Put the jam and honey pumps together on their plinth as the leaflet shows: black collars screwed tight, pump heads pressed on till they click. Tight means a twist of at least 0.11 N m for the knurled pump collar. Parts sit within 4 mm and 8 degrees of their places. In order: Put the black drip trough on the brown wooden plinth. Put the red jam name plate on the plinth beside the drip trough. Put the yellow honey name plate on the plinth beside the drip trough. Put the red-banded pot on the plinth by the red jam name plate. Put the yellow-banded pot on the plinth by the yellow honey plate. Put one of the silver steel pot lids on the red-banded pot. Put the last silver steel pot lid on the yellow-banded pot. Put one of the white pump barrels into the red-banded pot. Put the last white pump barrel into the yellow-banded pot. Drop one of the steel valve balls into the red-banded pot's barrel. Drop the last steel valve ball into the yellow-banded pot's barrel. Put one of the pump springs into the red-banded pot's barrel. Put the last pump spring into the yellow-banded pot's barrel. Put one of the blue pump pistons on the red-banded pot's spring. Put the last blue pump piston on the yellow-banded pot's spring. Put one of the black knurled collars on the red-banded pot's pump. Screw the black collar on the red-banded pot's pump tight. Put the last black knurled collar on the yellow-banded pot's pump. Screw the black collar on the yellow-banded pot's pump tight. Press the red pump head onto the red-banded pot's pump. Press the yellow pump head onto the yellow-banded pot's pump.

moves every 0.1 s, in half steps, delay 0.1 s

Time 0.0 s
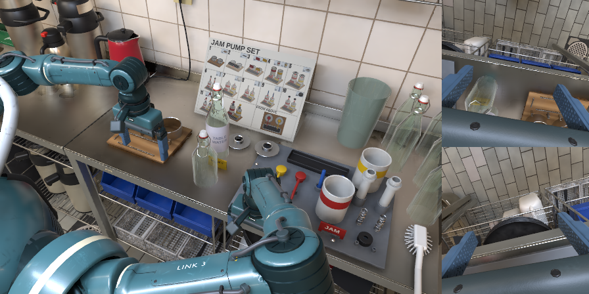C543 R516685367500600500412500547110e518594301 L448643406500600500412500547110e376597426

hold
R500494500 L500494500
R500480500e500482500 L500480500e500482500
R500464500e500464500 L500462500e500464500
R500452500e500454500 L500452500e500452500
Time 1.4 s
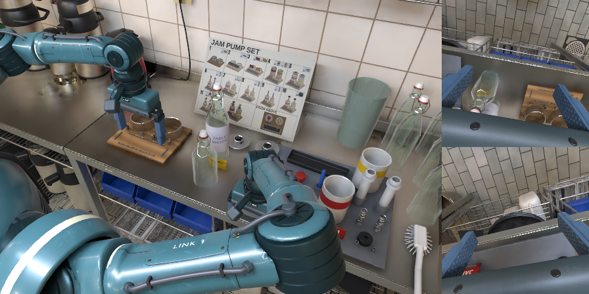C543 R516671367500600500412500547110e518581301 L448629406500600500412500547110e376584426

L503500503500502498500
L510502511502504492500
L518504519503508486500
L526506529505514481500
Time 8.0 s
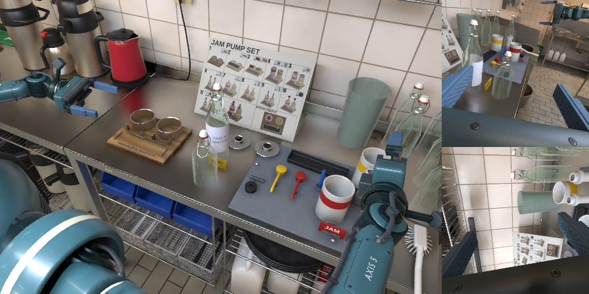C543 R579617371543519588522593469110e510591264 L415635448596511474473500404110e300621421

R462532505476452449500e506548493
R457546508473452452500e508544500
R453556507470452453500e509540504
R451562504469450453500e510534509
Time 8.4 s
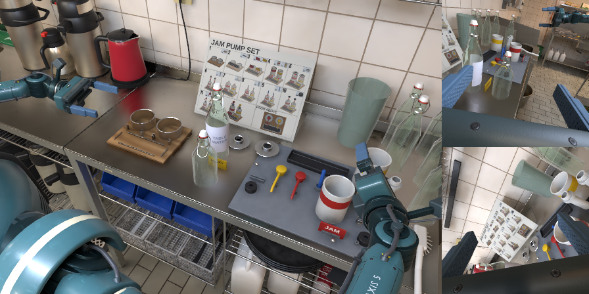C543 R570625373518525595564571470110e511600263 L415635448596511474474500404110e300620421

R452570500468450455500e512530511
R456572495465450458500e511524513
R461574490464452462500e514520520
R468574482462452464500e515516522
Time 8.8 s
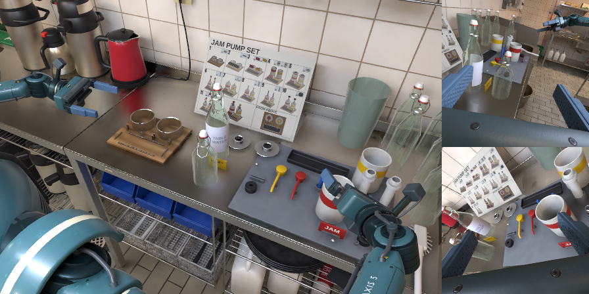C543 R561639372495546589591539485110e513605266 L415635448596511474474500404110e300621421

R475570475462452464500e513514524
R483564471461454466500
R490558465460458469500
R498550460460462471500e511506523
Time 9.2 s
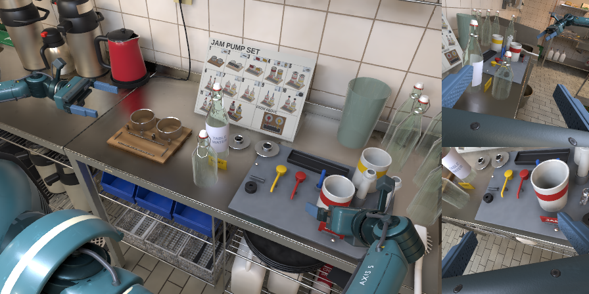C543 R557653366483571569599513510110e516608271 L415635448596511474474500404110e300621421

R505540456461464474500e511504521
R512532452461468476500e511504521
R517524451462470478500
R520514452464474481500e507484520 Le500500502
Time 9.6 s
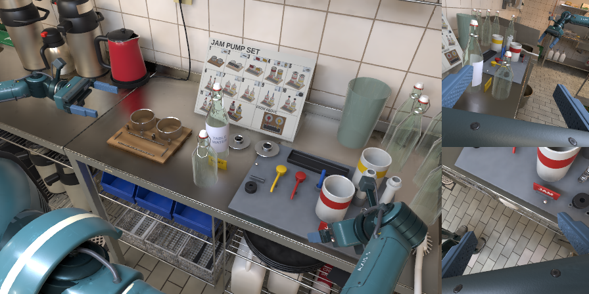C543 R560660356485589542595501532110e518609275 L415635448596511474474500404110e301620421

R522508452465478483500e508478518 Le500500502
R526502447463478483500e505478520
R529496441461480482500e506482518
R524490452470486486500e503484513 Le500498502
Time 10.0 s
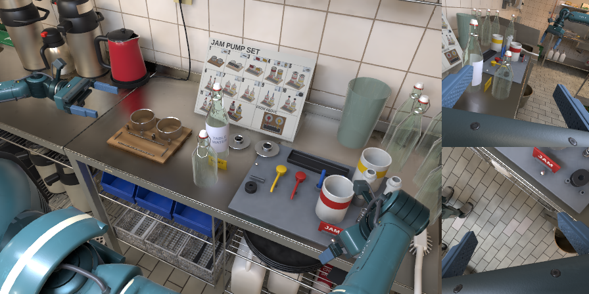C543 R565660346493598518589498545110e519605279 L415635448596511474474500404110e301620421

R519494464478490490500
R517488471481492493500
R512490476485494494500
R509492482489494495500
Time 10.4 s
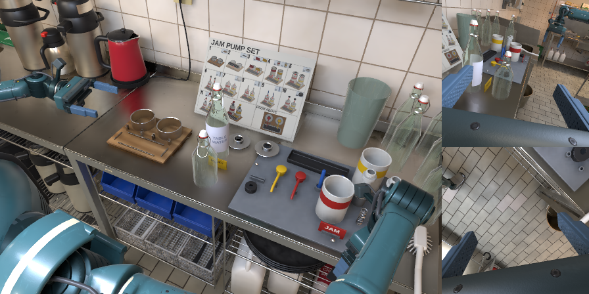C543 R569658340499600504586499551110e519604280 L415635448596511474474500404110e300620421

R505496487492496498500
R503498495
R502500499498500500500
hold
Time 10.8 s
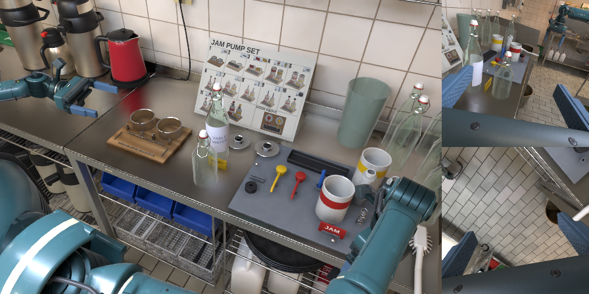C543 R570657338500600500585500552110e520604281 L415635448596511474474500404110e300620421

hold
hold
B505500507
B515499521
B527499538
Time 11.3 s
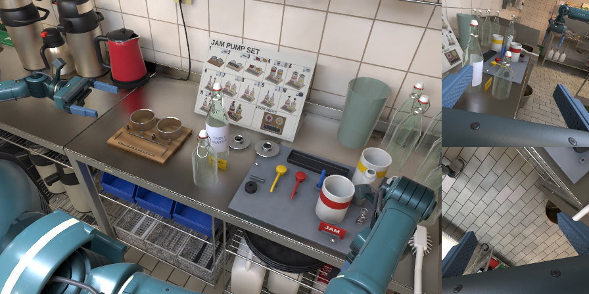C543 R570657341500600500585500553110e522604286 L414634449596511475475500403110e299620421

L500504506 B537499553
B545499563
B549500570
B551500571
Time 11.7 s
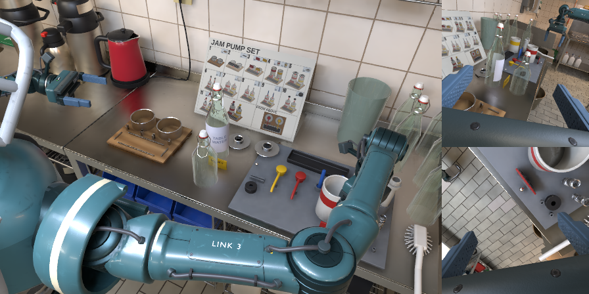C543 R572657384500600500575500566110e534604325 L400635466599511491491500400110e291620419

B549500569
B544499563
B536499552
B526499538
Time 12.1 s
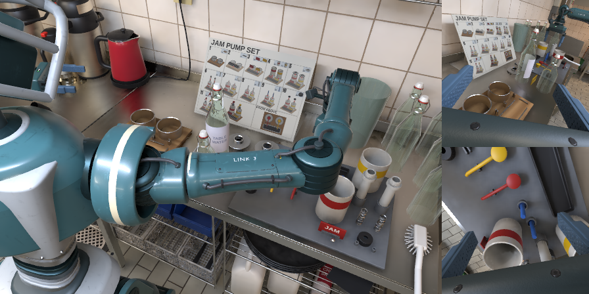C543 R566657437500600500561500579110e539603369 L381635483599511510510500401110e283620416

B515500522
hold
hold
hold
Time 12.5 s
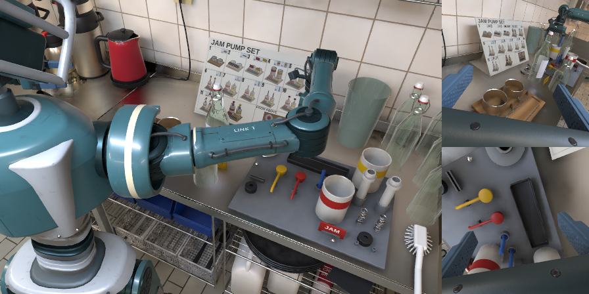C543 R561657451500600500556500583110e539603378 L374635487598511515516500401110e282620415

hold
hold
hold
hold
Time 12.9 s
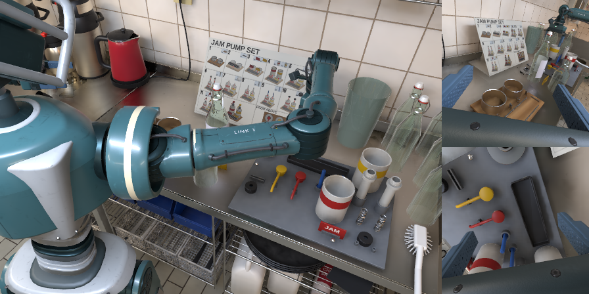C543 R562657450500600500556500583110e539604377 L375635487598511515515500401110e282620415

R513518497500498500492
R528538495500494498481
R541556494500492498500
R545562493503492497478
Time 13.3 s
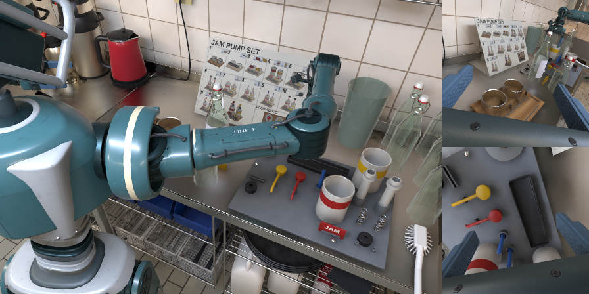C543 R565662450500600500554500584097e539604379 L375635487598511515515500401110e282620415

R548568491503492497500
R548570491501492496492
R538562495501494496500
R523548498500496498500
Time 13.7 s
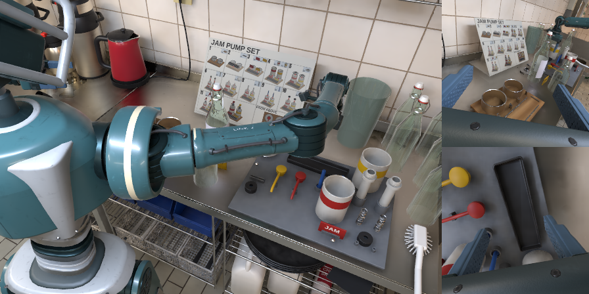C543 R575677448502600500549499587075e538607383 L375635487598511515515500401110e282620415

R511526499
hold
hold
hold
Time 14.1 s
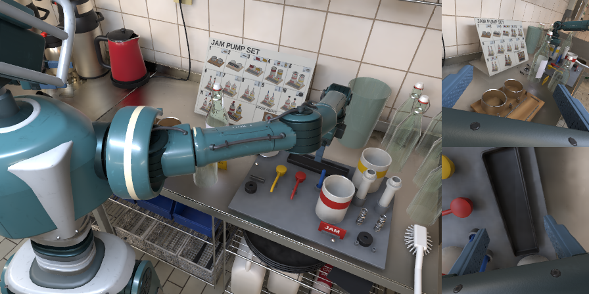C543 R577682448502600501548499588075e538608385 L375635487598511515515500401110e282620415

hold
R485494509500498500500
R468490519
R464498522500498500500
R471508517500498500500
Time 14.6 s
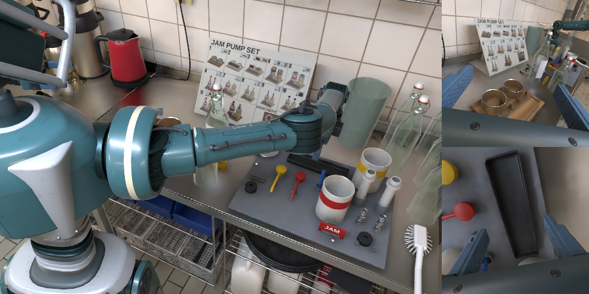C543 R574681450502600501547498588075e538608384 L375635487598511515515500401110e282620415

R483510510
hold
hold
hold
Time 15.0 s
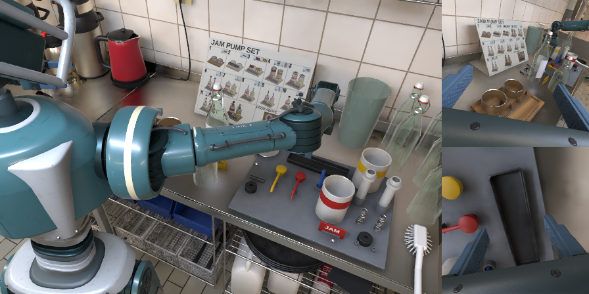C543 R570682452502600501546498589075e538608385 L375635487598511515515500401110e282620415

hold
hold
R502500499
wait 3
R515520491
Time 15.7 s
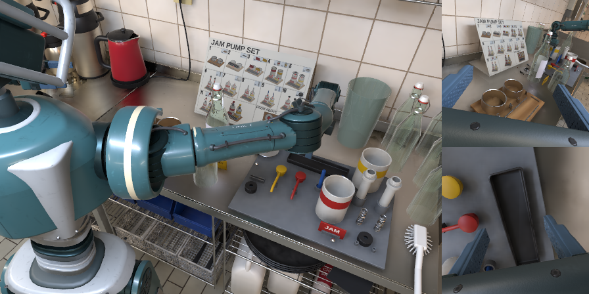C543 R570682452502600501546498589075e538608385 L375635487598511515515500401110e282620415

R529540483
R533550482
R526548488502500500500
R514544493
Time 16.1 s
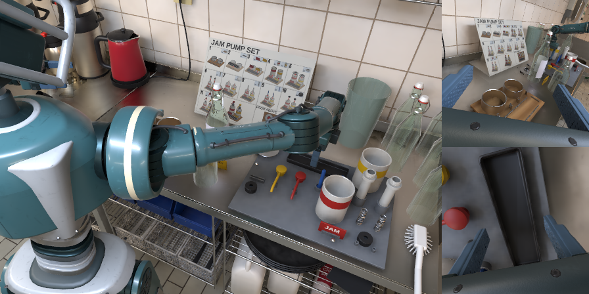C543 R575691449501600501546499589075e537611388 L375635487598511515515500401110e282620415

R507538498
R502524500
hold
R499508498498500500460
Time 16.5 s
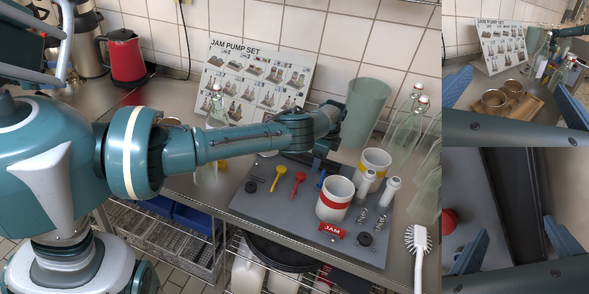C543 R576696449501600502546497589075e536613389 L374635487598510515515500401110e282620415

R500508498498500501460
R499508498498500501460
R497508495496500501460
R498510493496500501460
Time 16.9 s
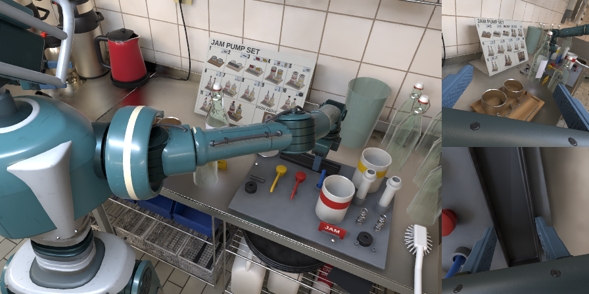C543 R576696449502600502546497589044e537613389 L374635487598510515515500401110e282620415

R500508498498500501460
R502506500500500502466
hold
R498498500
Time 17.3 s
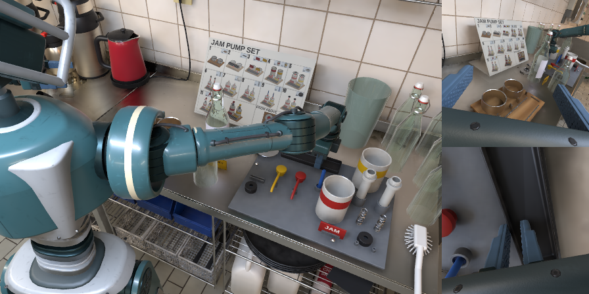C543 R576697449501600502546498589006e536613389 L375635487598511515515500401110e282620415

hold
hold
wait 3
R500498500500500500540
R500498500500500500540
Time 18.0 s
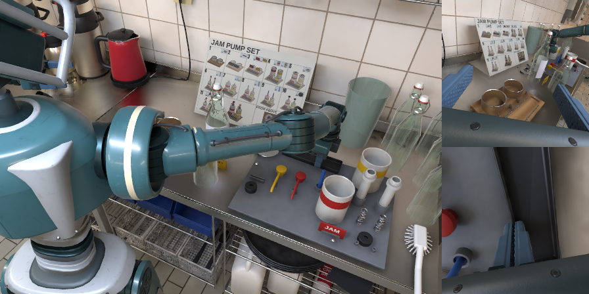C543 R576697449501600501546498589002e536613389 L375635487598511515515500401110e282620415

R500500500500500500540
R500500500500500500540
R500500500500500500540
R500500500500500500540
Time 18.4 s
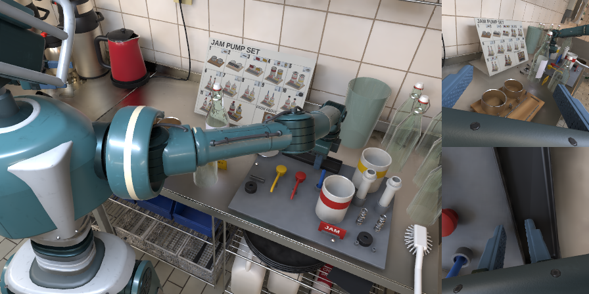C543 R576697449501600501546498589036e536613389 L375635487598511515515500401110e282620415

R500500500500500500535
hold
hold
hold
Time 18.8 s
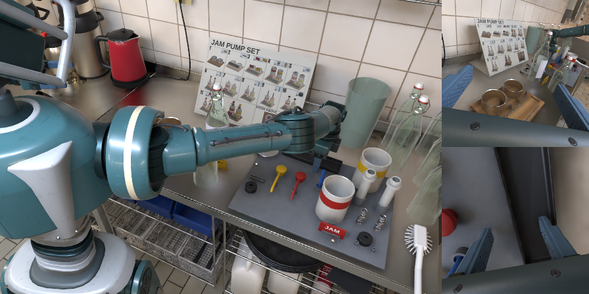C543 R576697449501600501546498589072e536613389 L375635487598511515515500401110e282620415

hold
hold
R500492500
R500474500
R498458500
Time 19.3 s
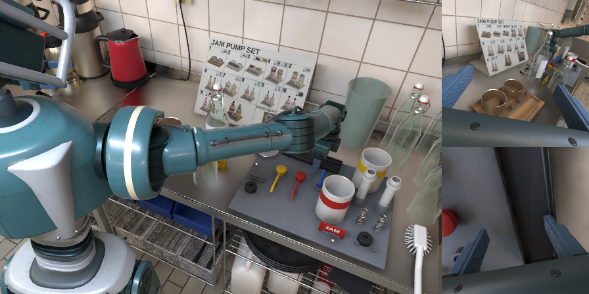C543 R576696449501600501546498589075e537612389 L375635487598511515515500401110e282620415

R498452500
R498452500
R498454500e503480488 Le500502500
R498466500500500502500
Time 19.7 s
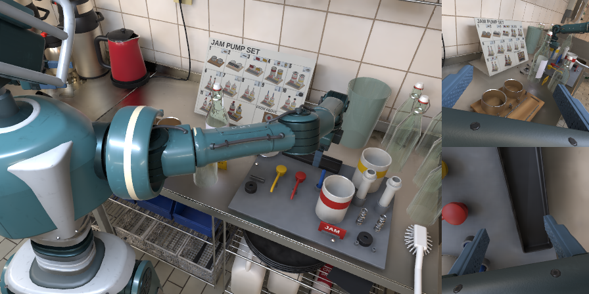C543 R576685449502600502546498589075e538608385 L375635487598511515515500401110e282620415

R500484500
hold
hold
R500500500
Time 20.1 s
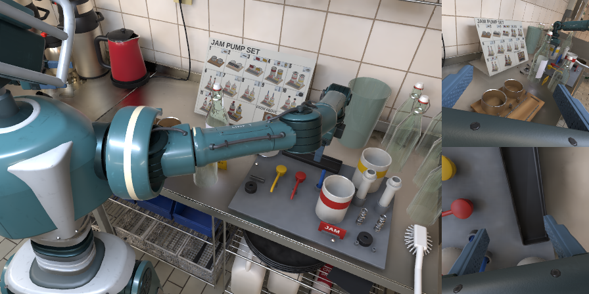C543 R576682449501600501546498589075e538608385 L375635487598511515515500401110e282620415

R497494512496500493500
R490488531490500483500
R487492544485500476500
R487502544485500476500
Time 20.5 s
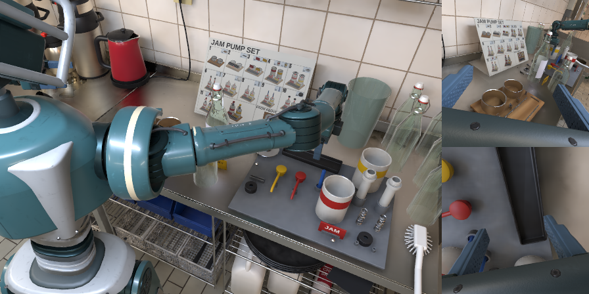C543 R575680453509600497546499589075e536607390 L375635487598511515515500401110e282620415

R492508531490500481500
hold
R500502502499500498500
hold
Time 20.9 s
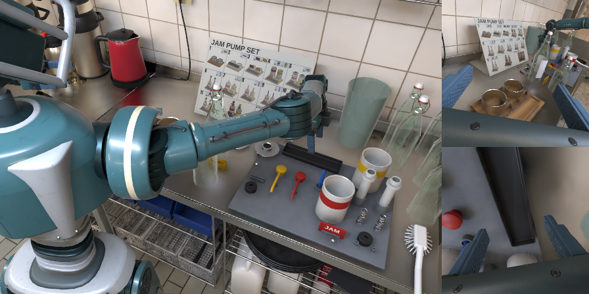C543 R573681458520598492546498589075e535607395 L375635487598511515515500401110e282620415

hold
R500524500
R500548498
R502554499
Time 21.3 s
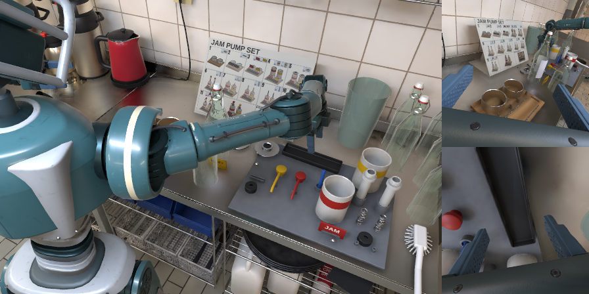C543 R573685458519598491546499589075e534608396 L375635487598511515515500401110e282620415

R502548500
R500542502
R500536500500500498500
R500520500
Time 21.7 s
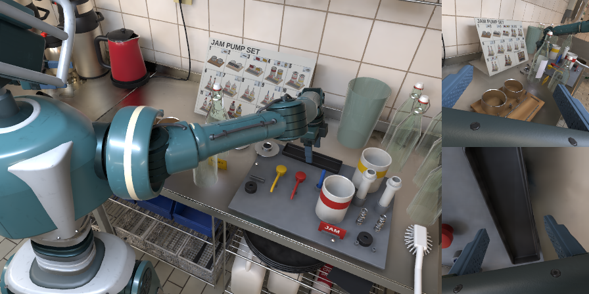C543 R573695458519598491546499589075e533612399 L375635487598511515515500401110e282620415

hold
hold
R500500500500498500460
R500500500500500500460
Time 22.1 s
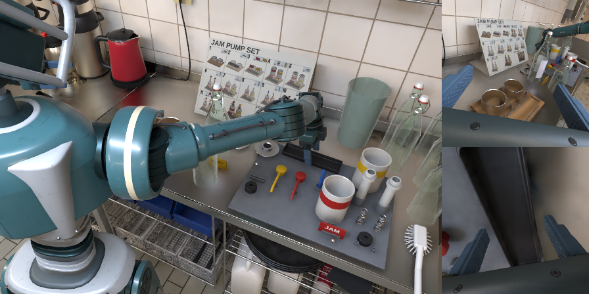C543 R573697458520598491546499589075e533613400 L375635487598511515515500401110e282620415

R500500500500500500460
R500500500500500500460
R500500500500500500460
R500500500500500500490
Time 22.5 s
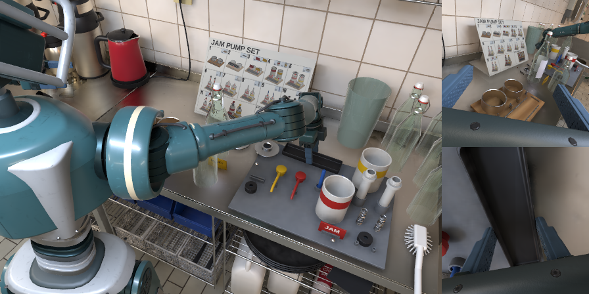C543 R573697458520598491546499589054e533613399 L375635487598511515515500401110e282620415

R500500500500500500490
R500500500500500500490
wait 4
R500470500
R496438499500498502500
R486410499501492502500
R476398498501484502500
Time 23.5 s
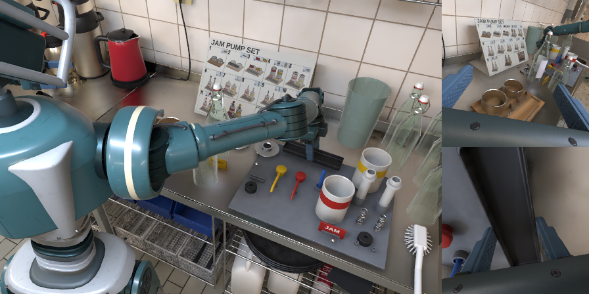C543 R573688458520598492545499589054e535608395 L375635487598511515515500401110e282620415

R458392496502472500500
R440396493504460501500
R420402490507446504500
R406410489509438506500
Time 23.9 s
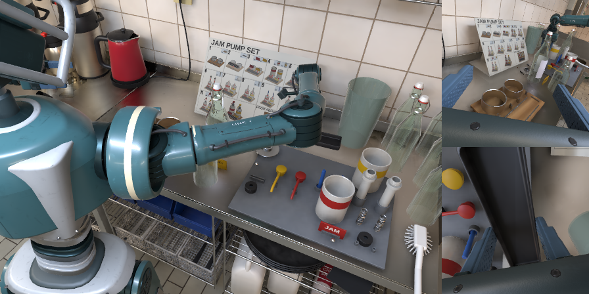C543 R563665457521598500523495597054e539604380 L375635487598510515515500401110e282620415

R394418486509438506500
R385424483507442506500
R377432481505454505500
R373440479502466507500
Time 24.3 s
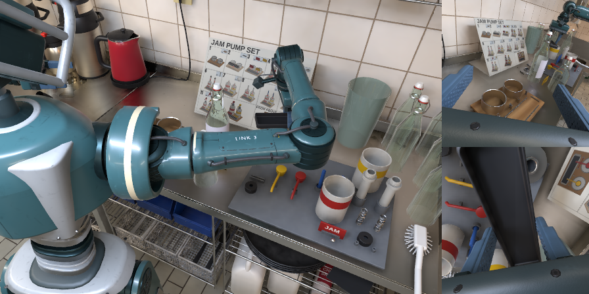C543 R541648453516598514481490598054e540605370 L375635487598511515515500401110e282620415

R372448474500478506500
R374456475499488506500
R394468478
R416478481497500503500e497476522 Le500502500
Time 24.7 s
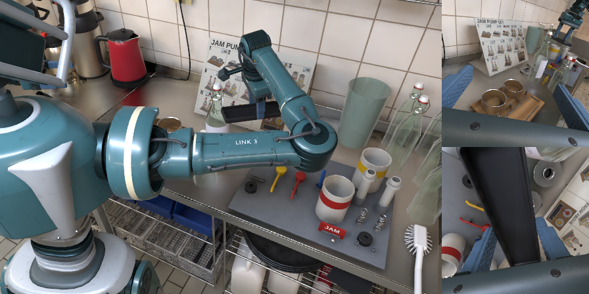C543 R515638447511598516468488594054e540604372 L375635487598511515515500401110e282620415

R426484483497502503500
R423482485498506501500
R403482486496510501500
R379478488496516501500
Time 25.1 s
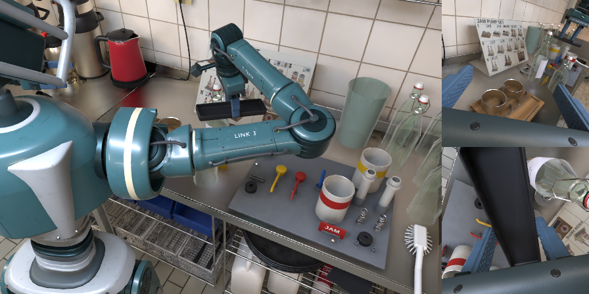C543 R499634443511598515472489595054e538597379 L375635487598511515515500401110e282620415

R367482497496522499500e463430598
R367488506496526499500e446422608
R383494516496530499500
R401500525496530499500
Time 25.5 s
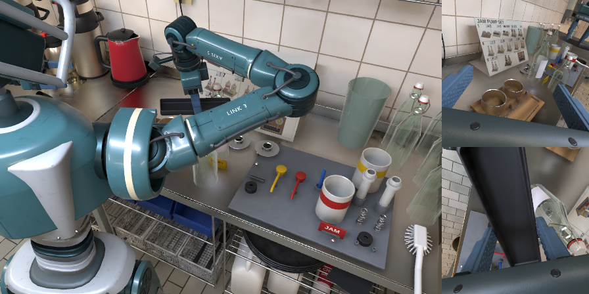C543 R472631442513599510487491599054e528582400 L375635487598511515515500401110e282620415

R427506527496524499500
R442512527496522499500
R435526535497526497500
R418546547495532495500e415490584
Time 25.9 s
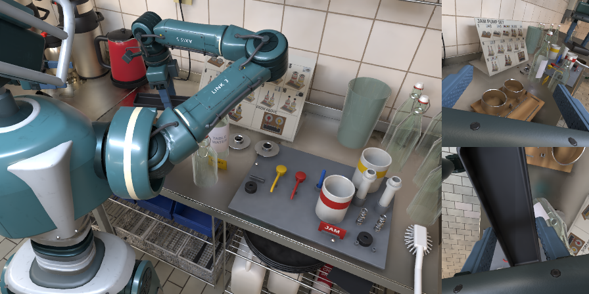C543 R457633448516599505506494600054e516577415 L375635487598511515515500401110e282620415

R414572557495532495500e408506586
R422592557497530497500e410526578
R435606554499524498500
R446614550499520498500
